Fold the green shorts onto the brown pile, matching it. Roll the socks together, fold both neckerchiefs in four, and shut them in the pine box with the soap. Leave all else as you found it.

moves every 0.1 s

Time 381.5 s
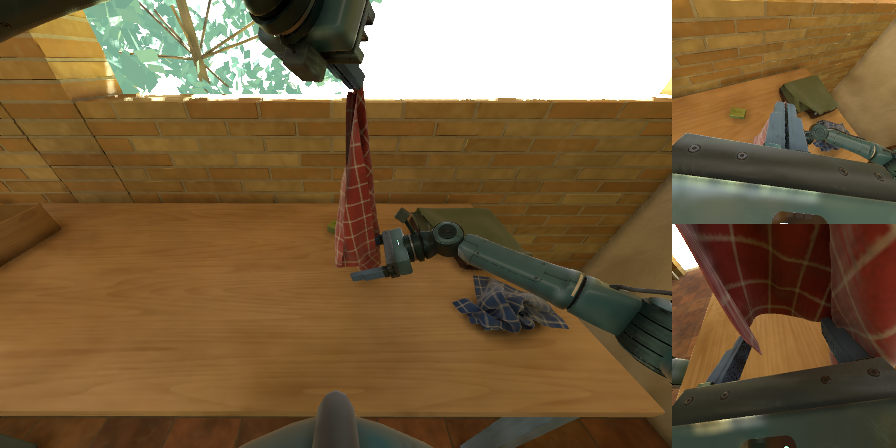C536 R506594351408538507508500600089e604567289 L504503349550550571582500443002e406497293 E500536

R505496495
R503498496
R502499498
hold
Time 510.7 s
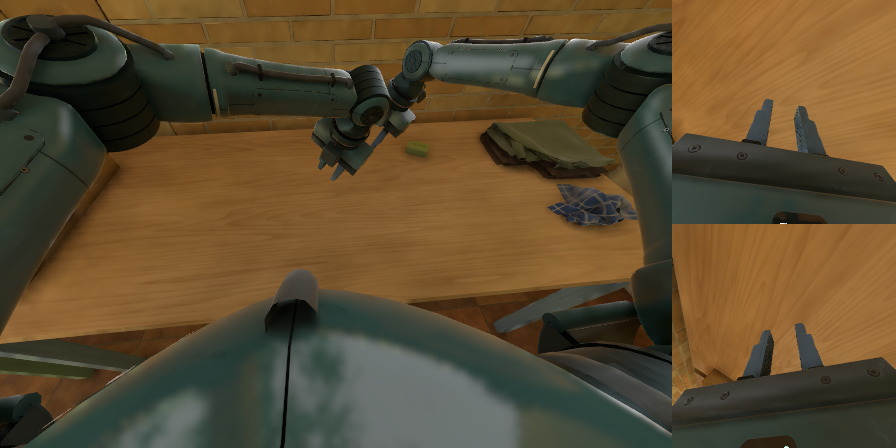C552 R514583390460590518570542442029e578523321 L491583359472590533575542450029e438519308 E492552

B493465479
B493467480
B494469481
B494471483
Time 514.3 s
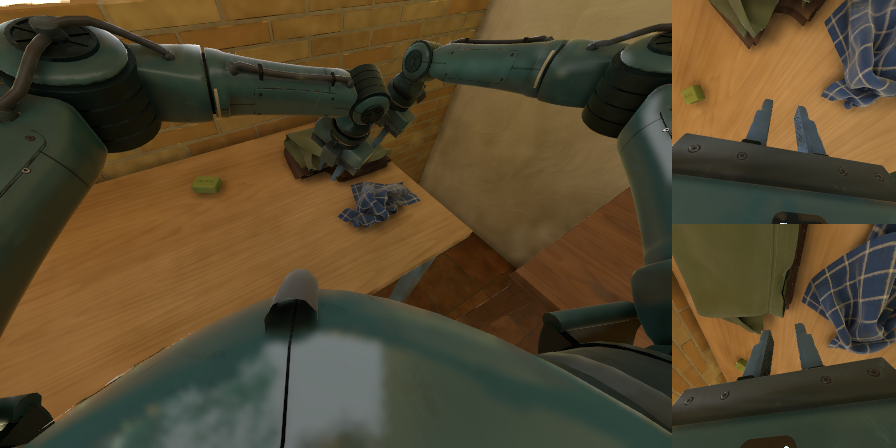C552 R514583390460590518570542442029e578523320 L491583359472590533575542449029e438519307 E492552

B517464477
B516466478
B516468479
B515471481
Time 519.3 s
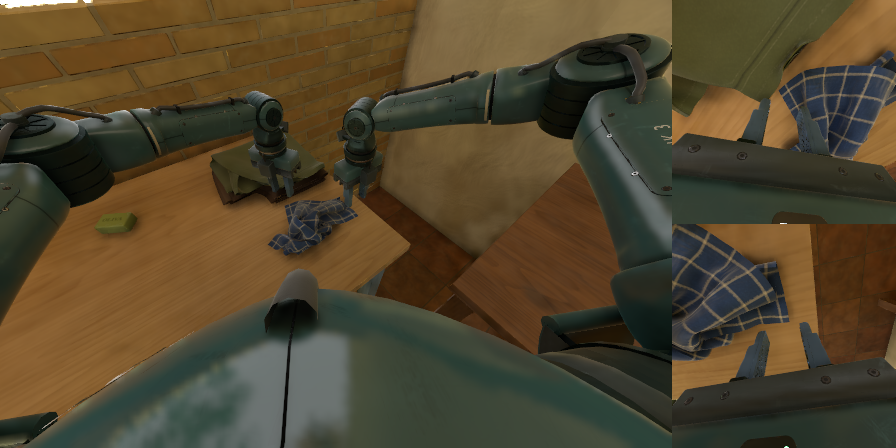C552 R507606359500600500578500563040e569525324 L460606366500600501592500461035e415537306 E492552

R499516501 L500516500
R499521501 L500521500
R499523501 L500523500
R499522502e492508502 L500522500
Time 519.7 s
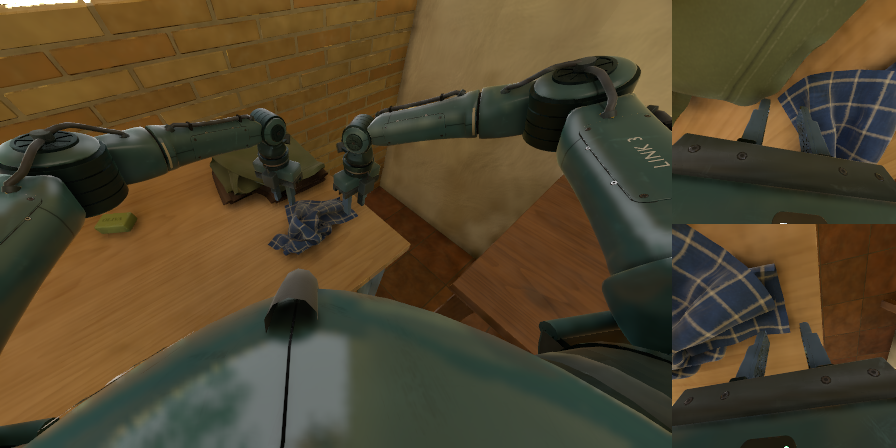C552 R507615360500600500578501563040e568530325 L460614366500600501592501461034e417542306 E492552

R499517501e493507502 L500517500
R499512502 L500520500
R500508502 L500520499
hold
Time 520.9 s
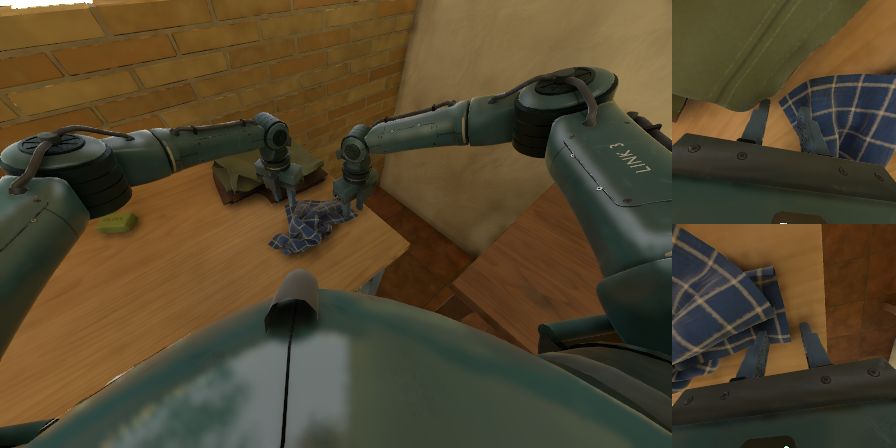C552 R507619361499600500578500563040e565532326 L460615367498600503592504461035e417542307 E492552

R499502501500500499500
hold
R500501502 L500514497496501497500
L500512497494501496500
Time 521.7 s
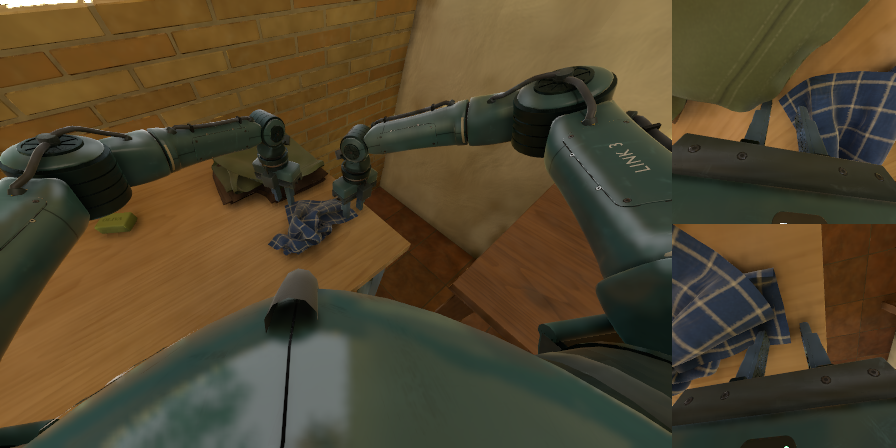C552 R507619361500600500578500563040e565532326 L460615366501600500592499460030e417543307 E492552

L505510489
hold
L500499499
hold
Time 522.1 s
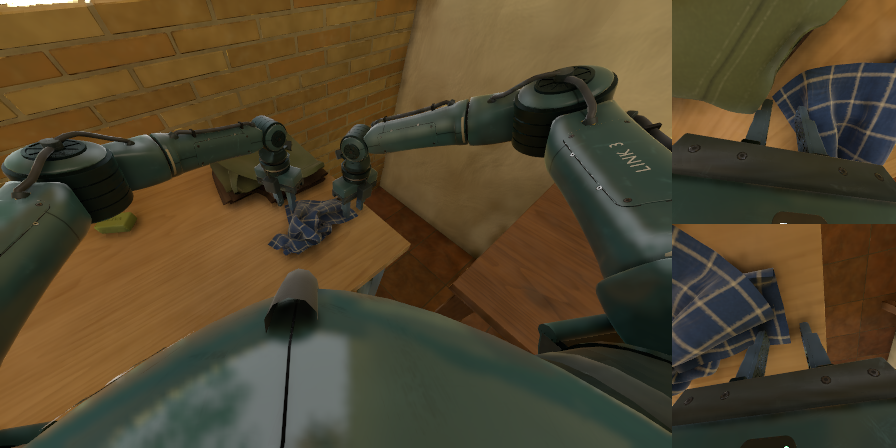C552 R507619360500600500578500563040e565532326 L461617363502600497592497460029e417544306 E492552

hold
R500502499 L499503501501500500500e499497500
R500503499 L499506501502499501500
R500503499500500501500 L499507502502499501500
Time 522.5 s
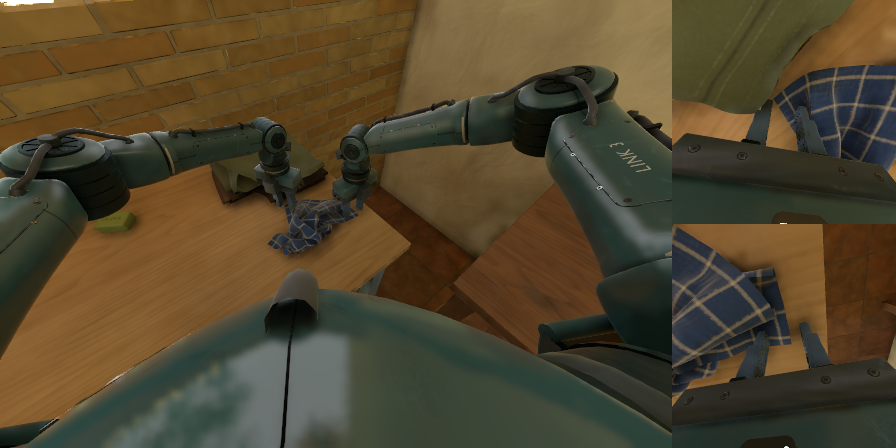C552 R507619360500600500578500563040e565532325 L461618363501600498592498461029e417543306 E492552

R500503499 L500507502502500501500
hold
hold
hold
R500503499 L500502500
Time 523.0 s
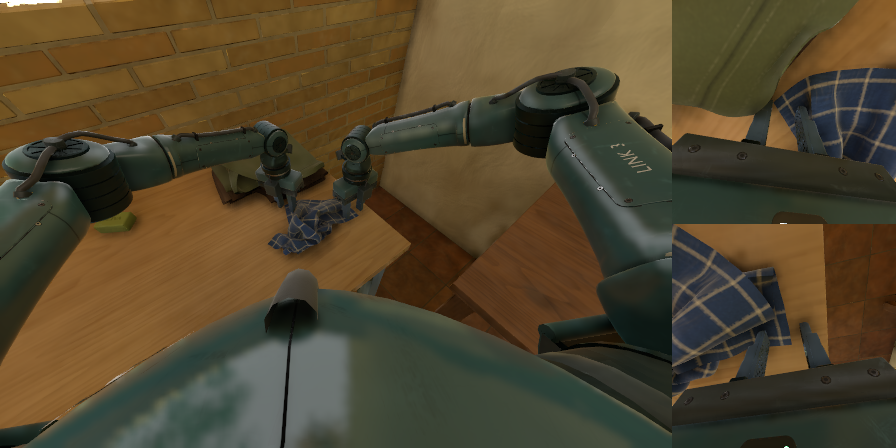C552 R507619360499600500578501563040e566532325 L461619364501600500592499461029e417544306 E492552

R500504499 L500503500
hold
hold
R500504499500500499493 L500501500500500500496
R499504498 L501501499
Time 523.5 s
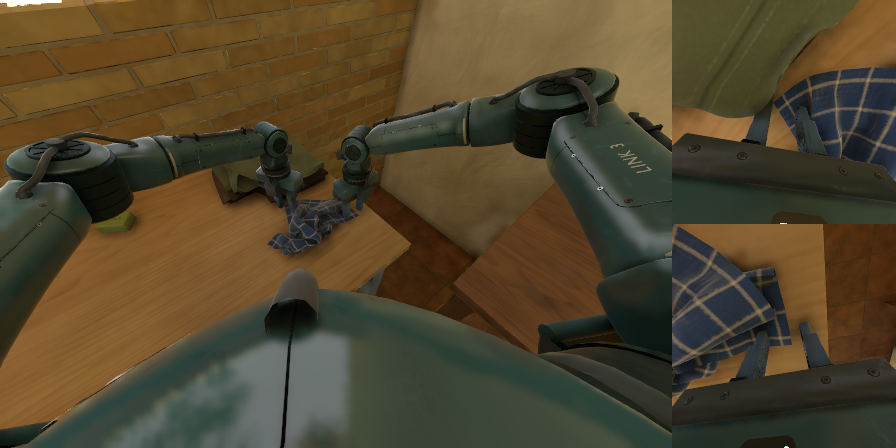C552 R506619360499600500578500562038e566533326 L461620364501600500592499461027e417544306 E492552

R498505498500499500487 L502501499500500500494
R499505498 L502501500
R499504498500500499494 L503502500500500500495
R498504497 L503501499
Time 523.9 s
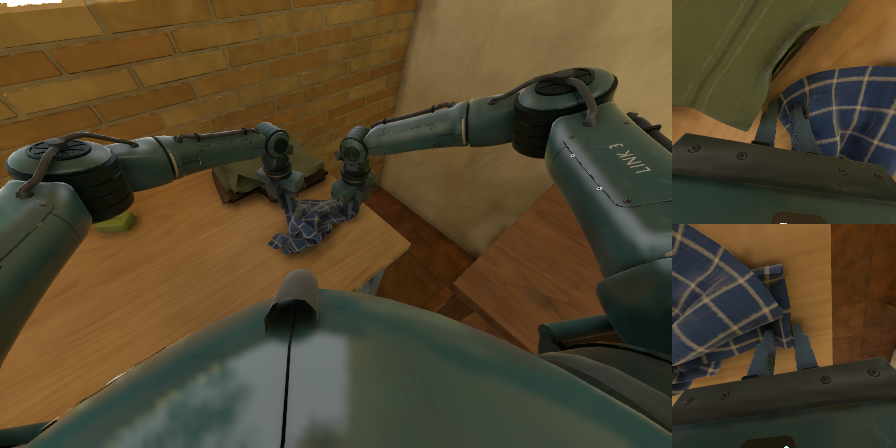C552 R505619359499600500578501563020e565533326 L462620364501600500592499461015e417544306 E492552

R498504498500500499493 L503501499500500500495
R497505497 L502501499
R498504498500500500494 L502501499500500500495
R497504497500500500494 L503501499500500500495
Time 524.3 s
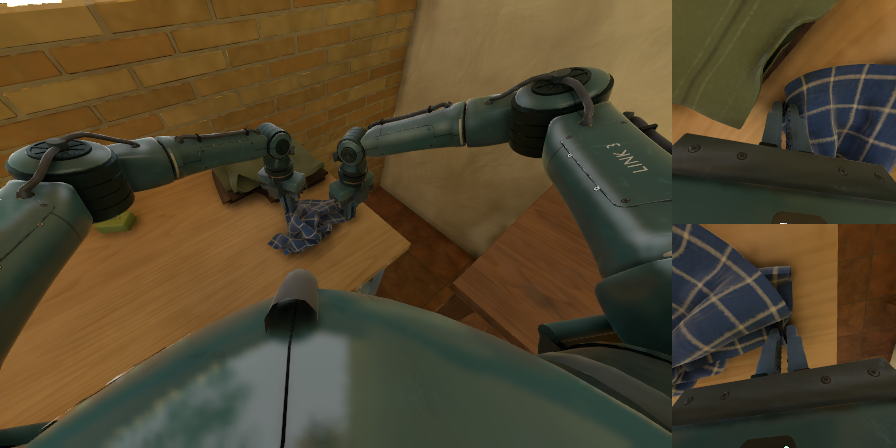C552 R504619358499600500578501563005e565533326 L463620363501600500592499461003e417544306 E492552

R498505498
R499505498500500499495 L502502500
hold
hold
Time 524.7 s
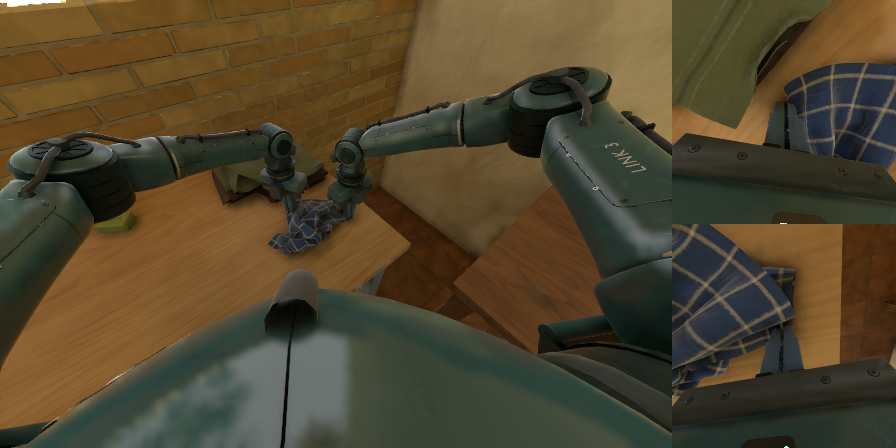C552 R503619358500600500578500563002e564532326 L463620363501600500592500461002e418544307 E492552

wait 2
R501498498500499500500 L498495498
R502491497500498500500 L496488496499502500500
R503479498500497500500e507485498 L493477494500503500500
R504470496500496500500e509479497 L491469492500504500500
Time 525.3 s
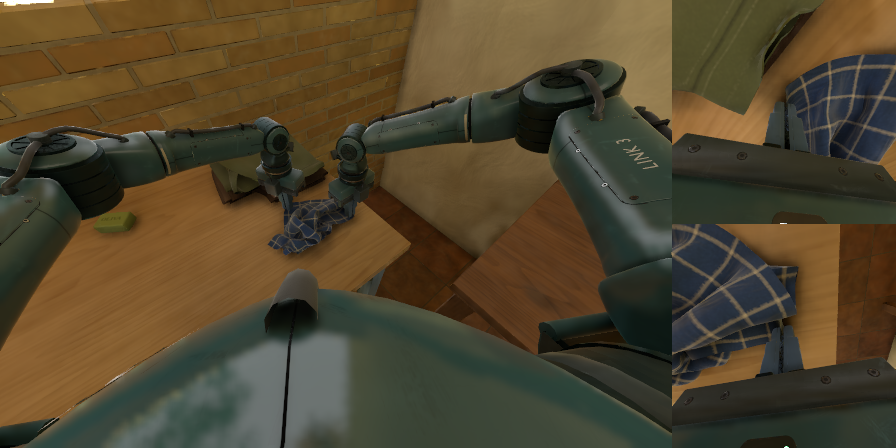C552 R504615357500600500576500565002e566530325 L462615361500600500591500458002e414541305 E492552

R505462495501494500500e513476495 L489463490501507500500
R506458494502491499500e513475494 L489459489503510500500
R508457494503488498500e514475492 L491456488505512500500
R508456494504486498500e514475491 L492455488506514500500
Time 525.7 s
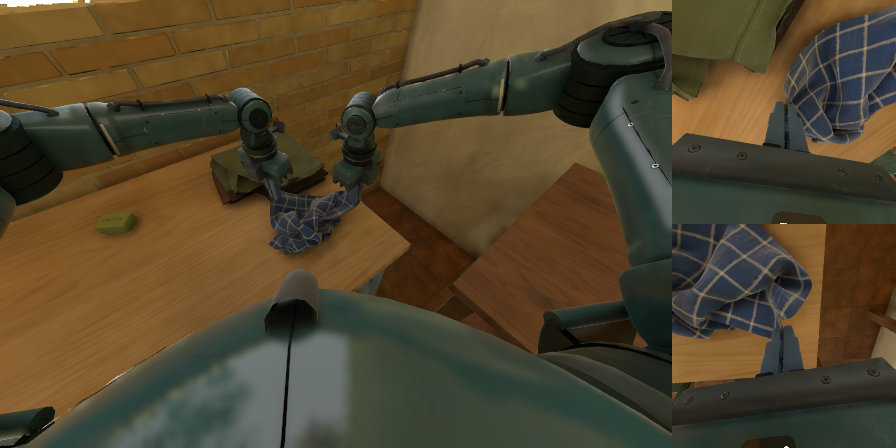C552 R507598354501600504567497574002e572519323 L457598356501600505584502447002e404531302 E492552

R508456493504485498500e515475489 L494456487506515500500
R508456493505485498500e515476488 L495456486506515500500
R509457493505485498500e516478487 L496457485507515500500
R509456493505485498500e515478486 L496456485507515500500
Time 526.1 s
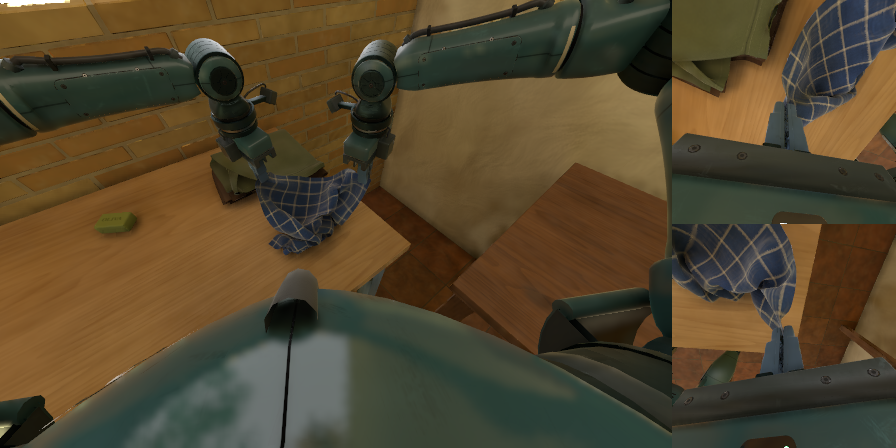C552 R511579351502599512549489587002e579509317 L455579350503599514570508429002e395522295 E492552

R508456493505485498500 L496456485506515499500
R508456493505485498500 L496456486506515500500
R508456493505485498500 L495456486507515500500
R508456493505486498500 L496456486507515500500e487483482
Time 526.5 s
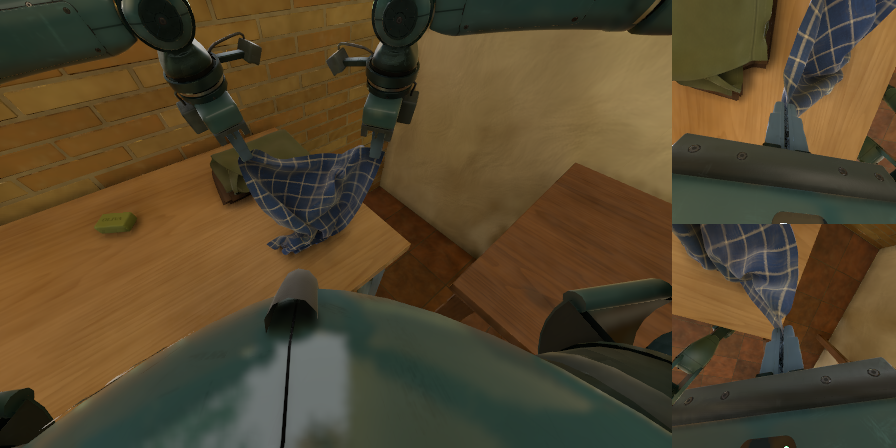C552 R515560348501598520528481594002e585501311 L453560344507597524553516417002e388515288 E492552

R507456494505486498500 L495456486506515500500
R507456494505485498500e510485485 L495455486506515500500
R508457494505485498500e510486485 L495456486506515500500
R508457493505485498500e509488485 L496457486507515500500
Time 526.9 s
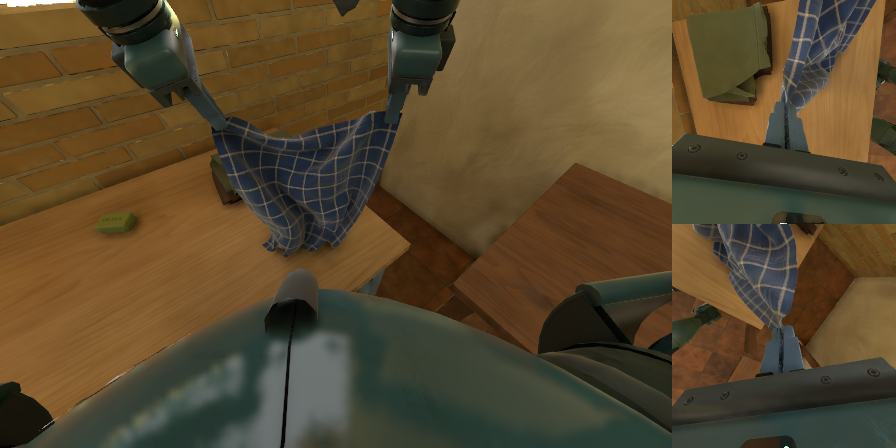C552 R518541345498596528506473596002e590495305 L451541338514594531533525409002e383509280 E492552

R507460494504487498500 L496461487506514500500
R505466495504489498500 L496466489505512499500
R504474497503492499500 L497474492504509499500
R503482498502494499500 L498482495503506500500
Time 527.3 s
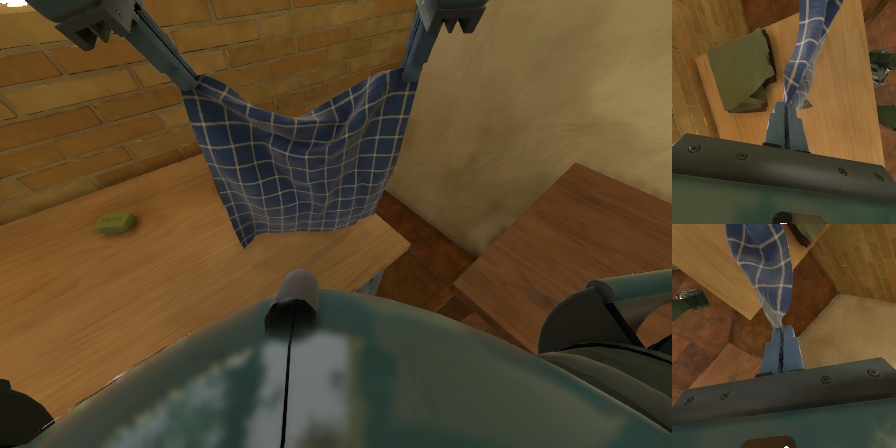C552 R521526343496594533489467594002e592492301 L449526333520591535516533407002e381506275 E492552

R502491499 L499491498
R500498500501499500500
hold
hold
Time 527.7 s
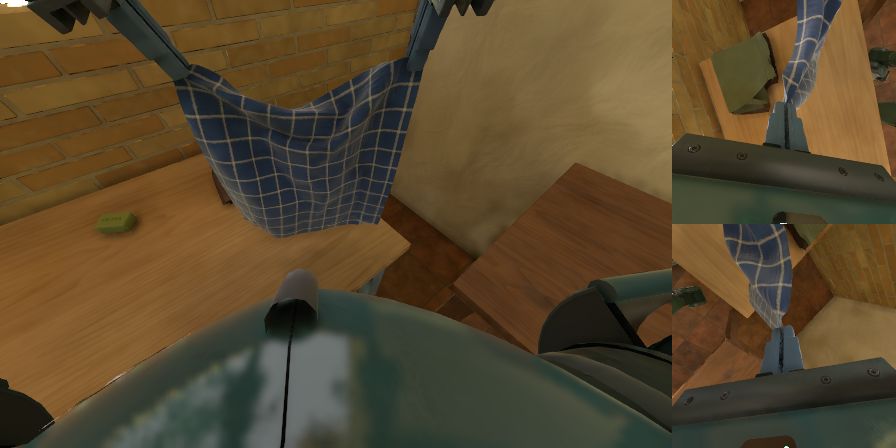C552 R521524343495594534486466593002e593492300 L449523332521591536514534407002e381505275 E492552

hold
R500500500
R500499499
R501499498
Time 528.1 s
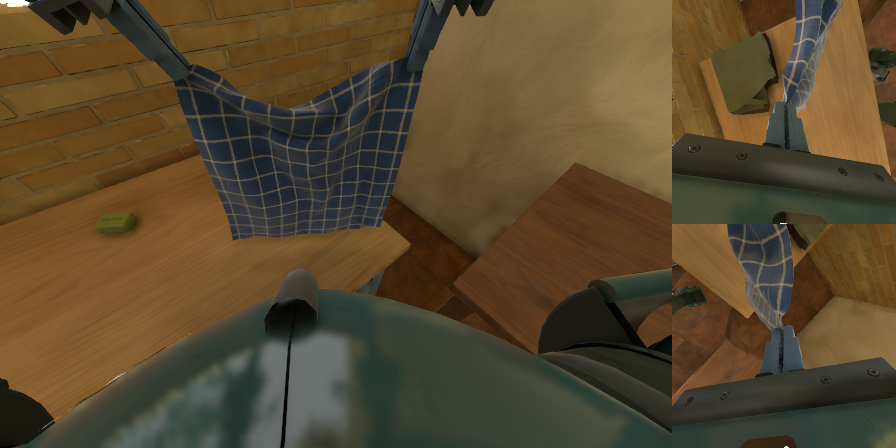C552 R521523343495594534486466593002e593492300 L449523332521591536514534407002e381505275 E492552

hold
hold
hold
hold
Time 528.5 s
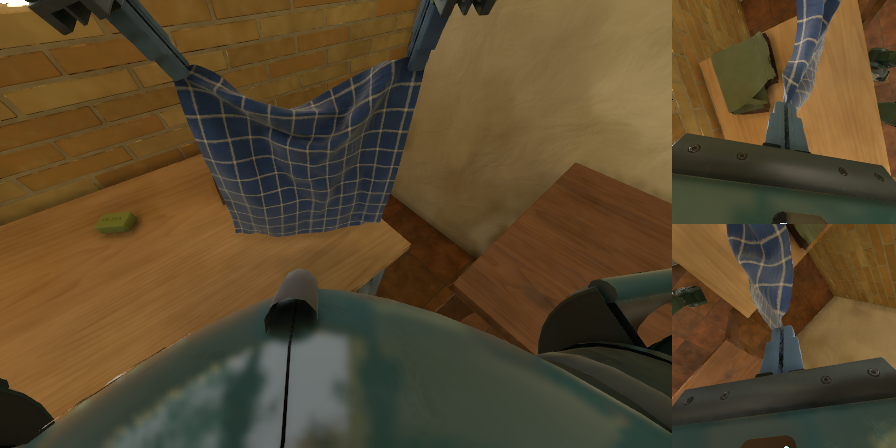C552 R521523342495594534486466593002e593492300 L449523332521591536514534407002e381505275 E492552

hold
hold
hold
hold
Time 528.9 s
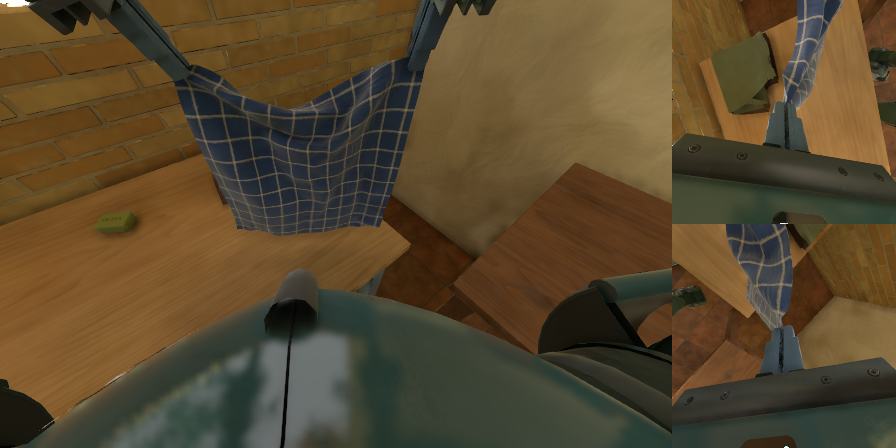C552 R521523342495594534486466593002e593492300 L449523332521591536514534407002e381505275 E492552

B499501500
B498504502
L500500499 B495508505
B492512508
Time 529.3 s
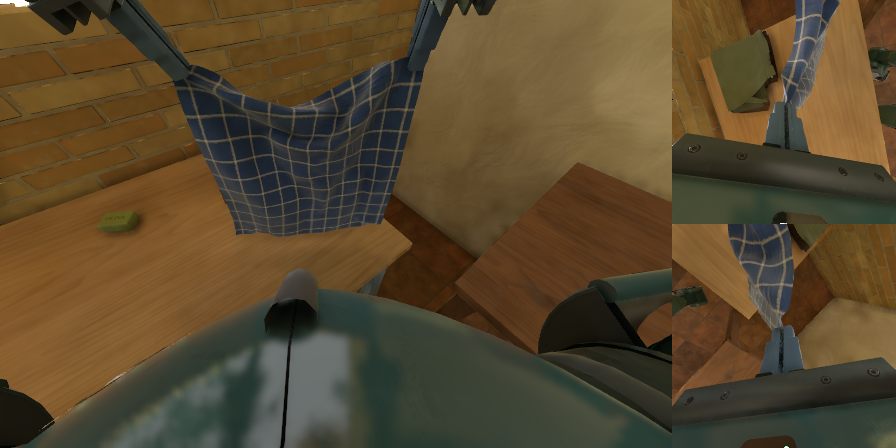C552 R521523342495594534486466593002e593492300 L449523332521591536514534407002e381505275 E492552

B489517510
B486521513
B483525515
B481529517
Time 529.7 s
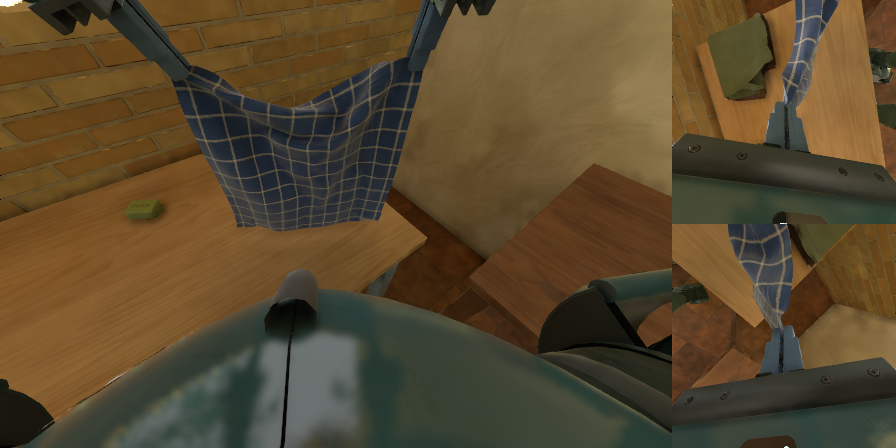C552 R521523342495594534486466593002e593492300 L449523332521591536514534407002e381505275 E492552

B479532519
B477533520
B476535521
B475536522
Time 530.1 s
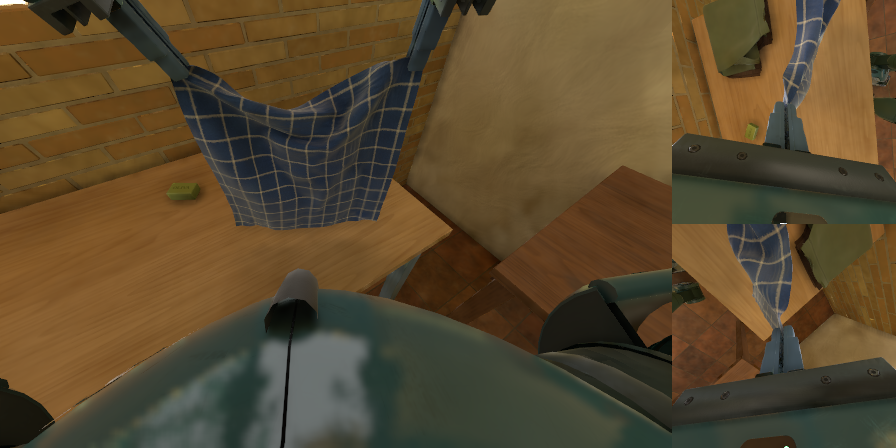C552 R521523342495594534486466593002e593492300 L449523332521591536514534407002e381505275 E492552

B475537523
B475537523
B475537523
B476536522
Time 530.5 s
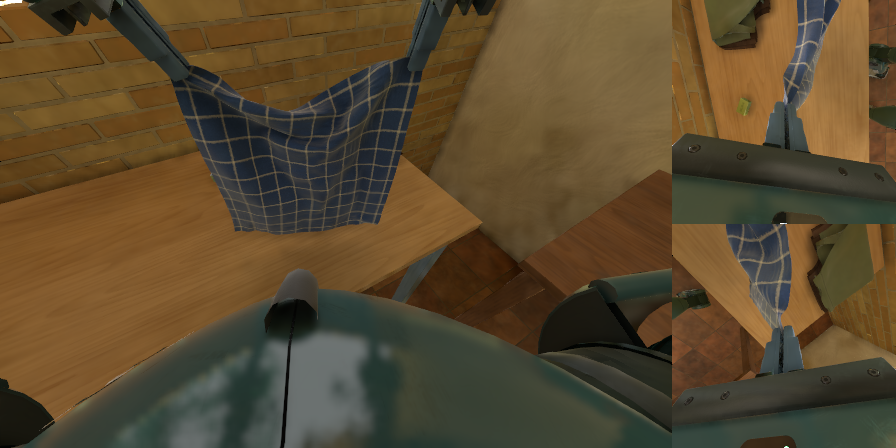C552 R521523342495594534486466593002e593492300 L449523332521591536514534407002e381505275 E492552

B477534521
B478532519
B480530518
B483526516
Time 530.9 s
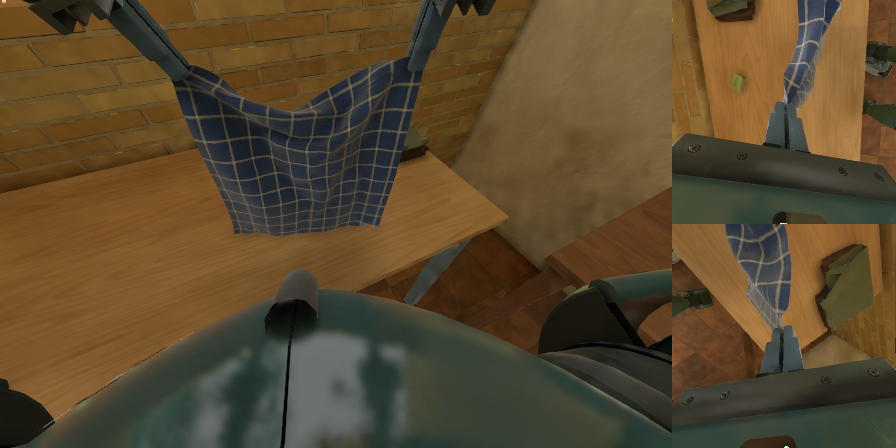C552 R521523342495594534486466593002e593492300 L449523332521591536514534407002e381506275 E492552

B485523514
B487519511
B490514509
B494509506
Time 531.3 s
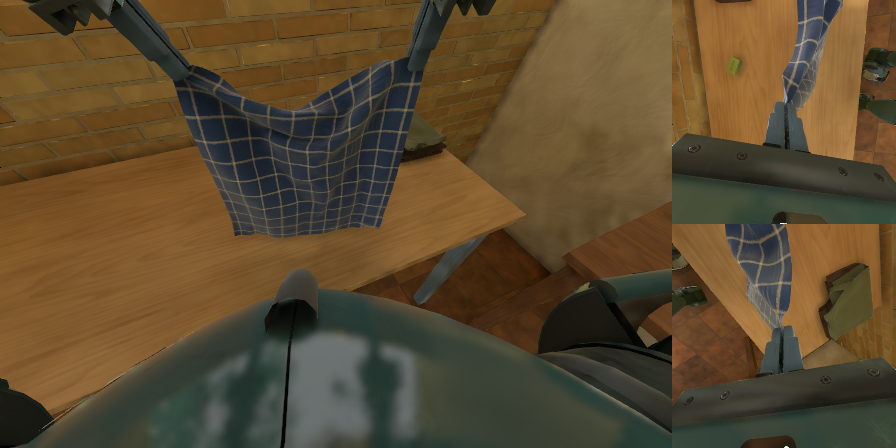C552 R521523342495594534486466593002e593492300 L449523332521591536514534407002e381506275 E492552

B497505503
B499503501
B500504502
B500507504
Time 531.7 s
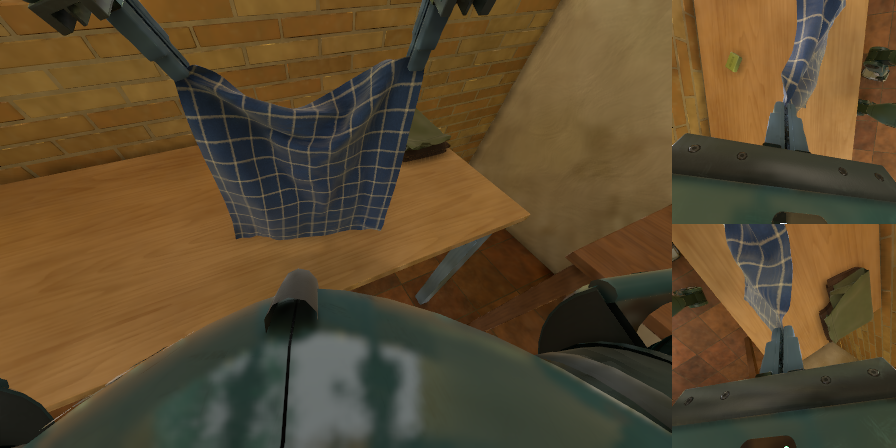C552 R521523342495594534486466593002e593492300 L449523332521591536514534407002e381505275 E492552

B499512506
B498516508
B498520509
B498523511
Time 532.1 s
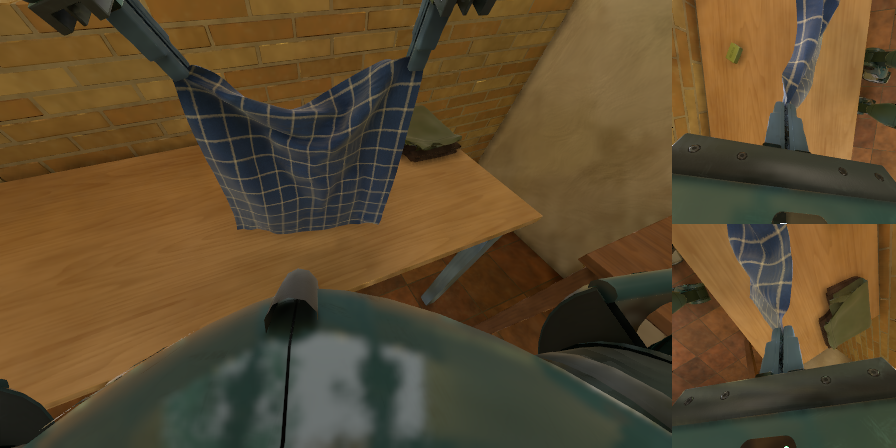C552 R521523342495594534486466593002e593492300 L449523332521591536514534407002e381505275 E492552

B498526513
B498529514
B498532515
B497534516
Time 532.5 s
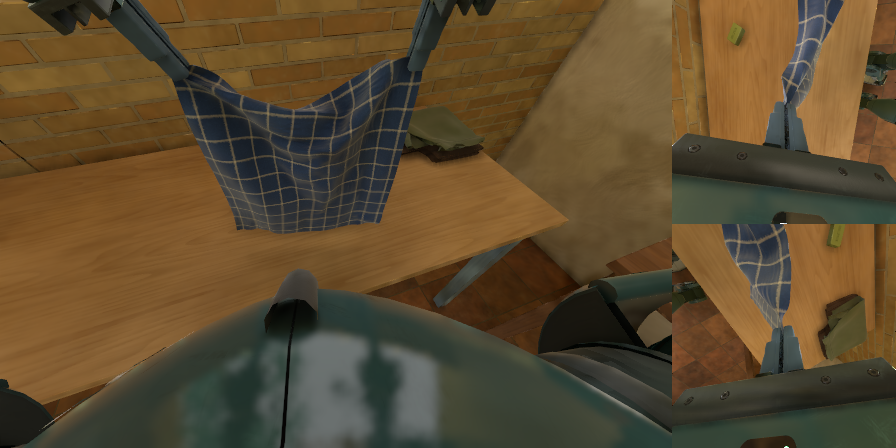C552 R521523342495594534486466593002e593492300 L449523332521591536514534407002e381505275 E492552

B497536518
B497537518
B497538519
B497538519
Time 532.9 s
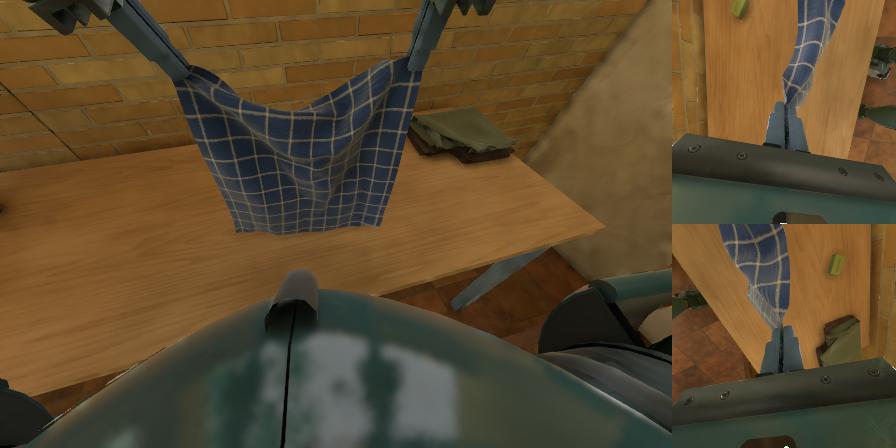C552 R521523342495594534486466593002e593492300 L449523332521591536514534407002e381505275 E492552

B497539519
B497538518
B497537518
B497536518
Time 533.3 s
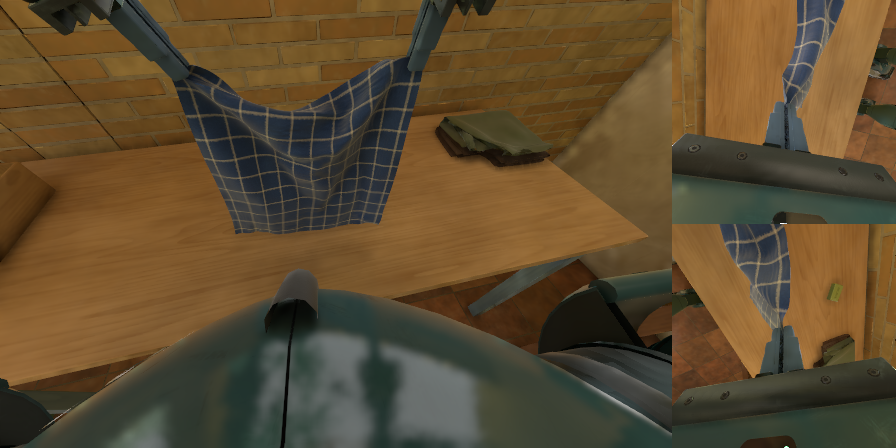C552 R521523342495594534486466593002e593492300 L449523332521591536514534407002e381505275 E492552

B497535517
B497533516
B497530515
B498527513
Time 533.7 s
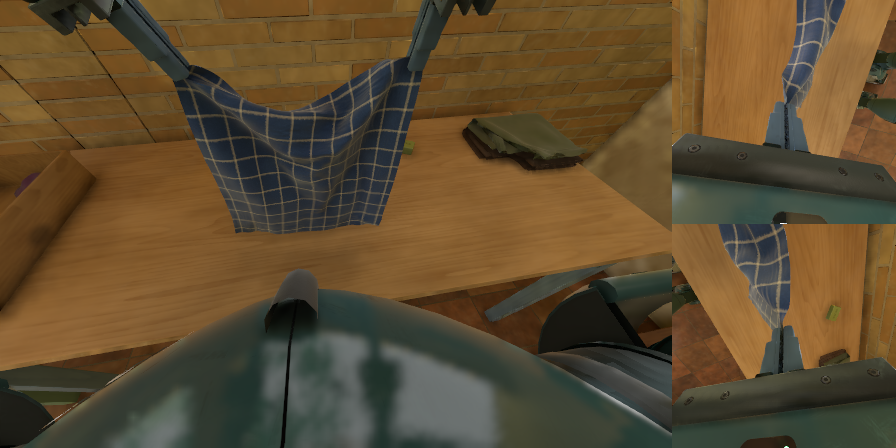C552 R521523342495594534486466593002e593492300 L449523332521591536514534407002e381506275 E492552

B498524511
B499521510
B499517509
B499513507
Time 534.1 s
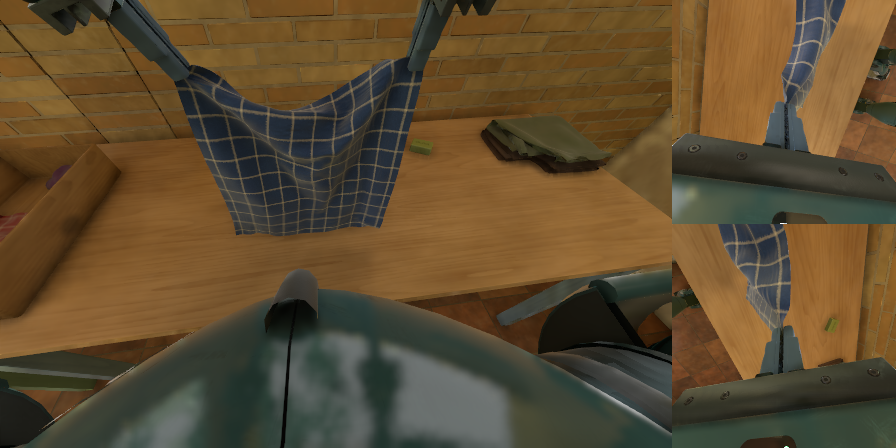C552 R521523342495594534486466593002e593492300 L449523332521591536514534407002e381506275 E492552

B499509504
B500505502
hold
hold
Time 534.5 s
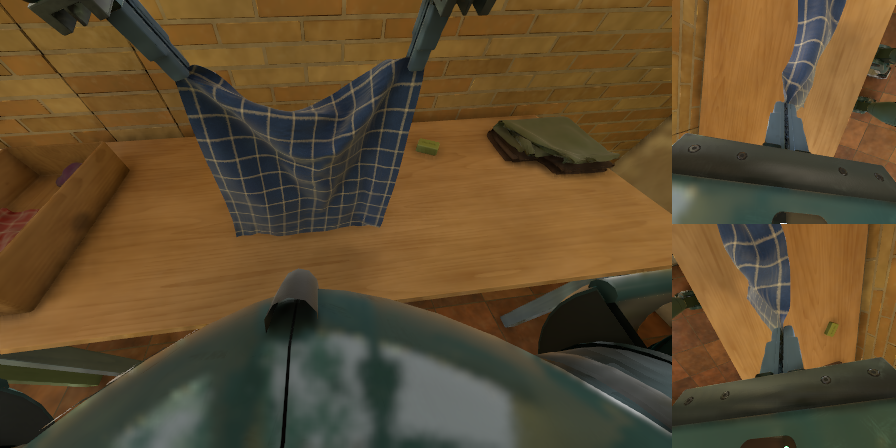C552 R521523342495594534486466593002e593492300 L449523332521591536514534407002e381506275 E492552

hold
hold
hold
hold
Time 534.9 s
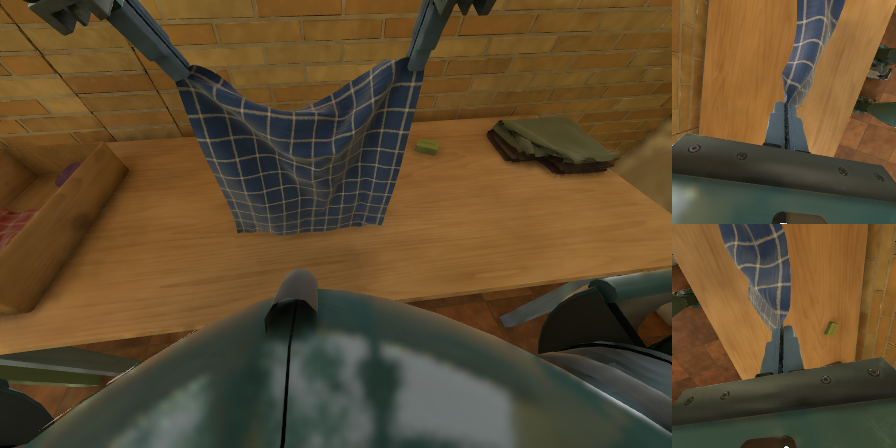C552 R521523342495594534486466593002e593492300 L449523332521591536514534407002e381505275 E492552

hold
hold
hold
hold
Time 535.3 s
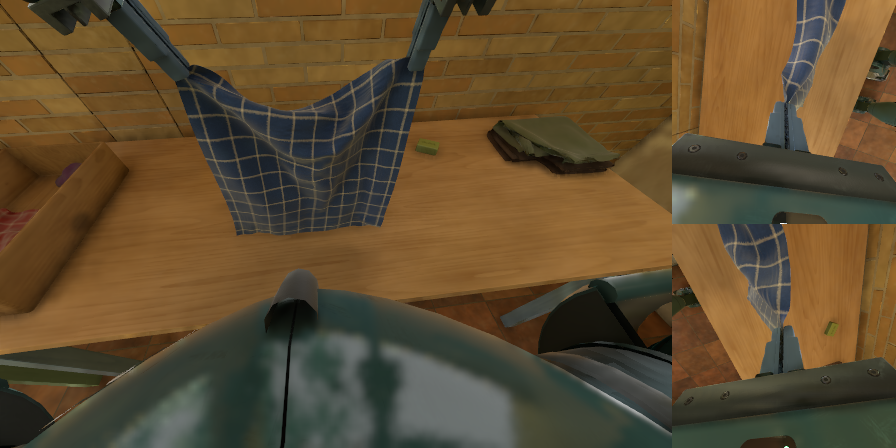C552 R521523342495594534486466593002e593492300 L449523332521591536514534407002e381505275 E492552

hold
hold
hold
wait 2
R495500497499500500500 L492500497499500499500
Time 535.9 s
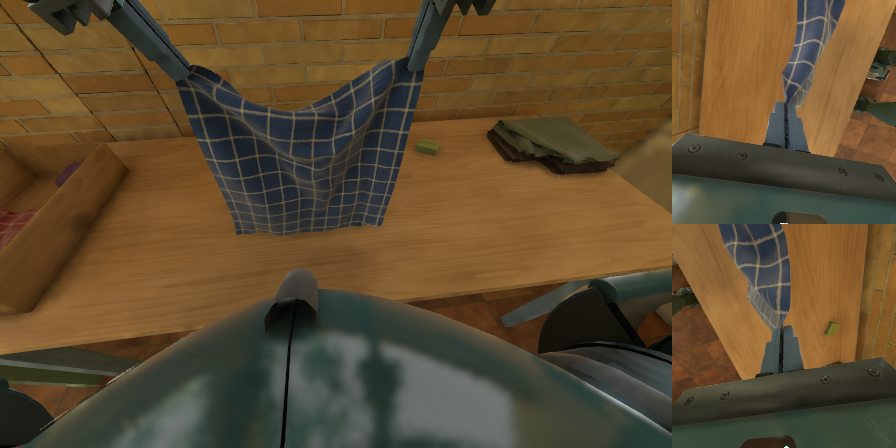C552 R521523342495594534486466593002e593492300 L449523332521591536514534407002e381505275 E492552

R489500494 L483500493
R481500490498500499500 L474501489498501498500
R477501487496500499500 L468501486497501497500
R478502486496501500500 L468502485496501497500
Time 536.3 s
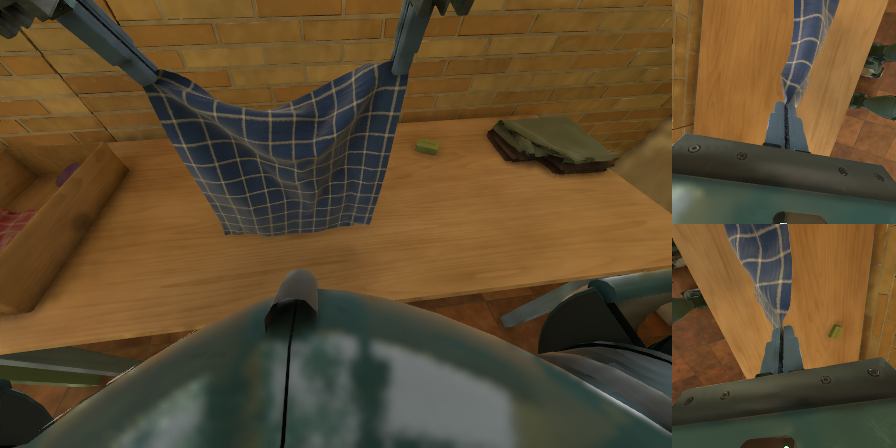C552 R514524338496595530486469594002e587489302 L439524328524591533514531406002e375510268 E492552

R481502486496501500500 L472502485496501497500
R484502486496500500500 L477502485496501498500
R487503486496500500500e489494501 L481503486496501498500
R491504486496500499500 L487504486496502497500
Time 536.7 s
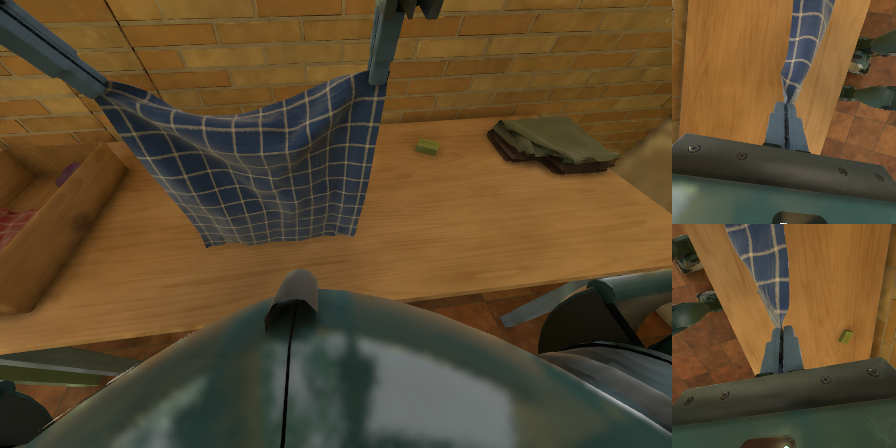C552 R507525332496597525487475596002e582487303 L429525321528592528514525404002e369514260 E492552

R495505487496500499500 L492505487497501497500
R498509488496500500500 L497510488497501498500
R500514488496500500500 L500514488496500499500
R501516491496500500500 L501516491496500500500e496503491
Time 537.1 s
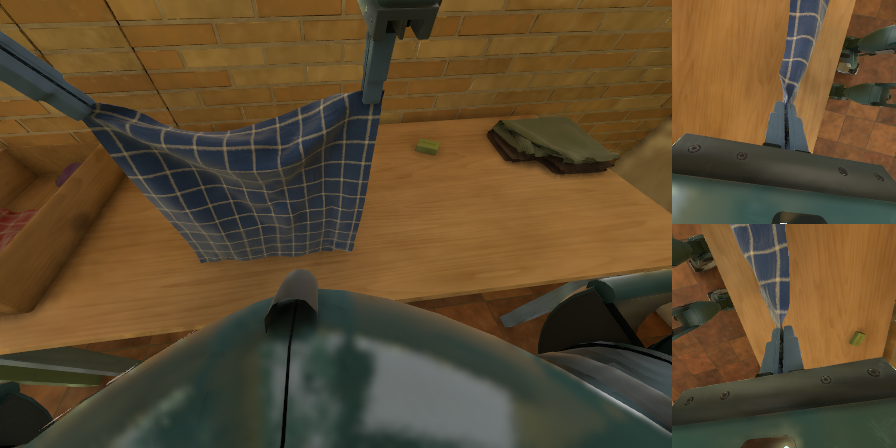C552 R506529326497598519487480597002e581487304 L427529316531592523513519403002e367518256 E492552

R501514494 L501514494
R501509497 L501508497
hold
hold
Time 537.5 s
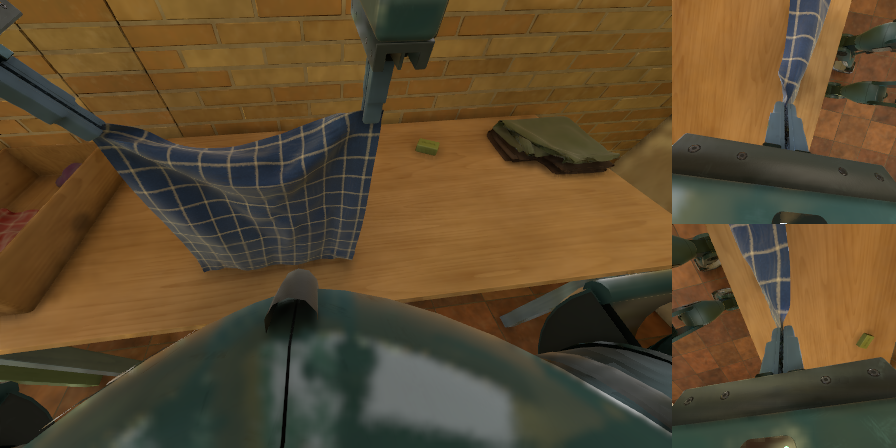C552 R506533325497598518487482598002e582489305 L427533314531593521513518402002e366518254 E492552

hold
hold
hold
hold
